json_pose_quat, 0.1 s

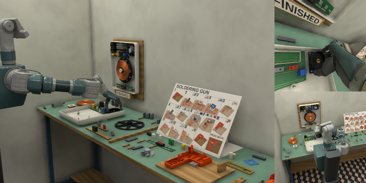R 667 -62 41, 2 -3 -100, 85 -53 3, 47, tips 15 5 124, 15 90 126, 6 45 63, -10 43 56, -22 41 51. Base. Camera -414 -1692 605, 60 77 -22, 79 -62 -1
{"arm": {"position": [0.667, -0.062, 0.041], "rotation": [0.017, 0.875, 0.483, 0.002], "gripper": 0.047, "thumb": [0.015, 0.005, 0.124], "index": [0.015, 0.090, 0.126], "middle": [0.006, 0.045, 0.063], "ring": [-0.010, 0.043, 0.056], "little": [-0.022, 0.041, 0.051]}, "base": [0.000, 0.000, 0.000]}

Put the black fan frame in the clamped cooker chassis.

{"arm": {"position": [0.667, -0.061, 0.034], "gripper": 0.032, "thumb": [0.016, 0.023, 0.123], "index": [0.016, 0.071, 0.125], "little": [-0.021, 0.041, 0.051]}}
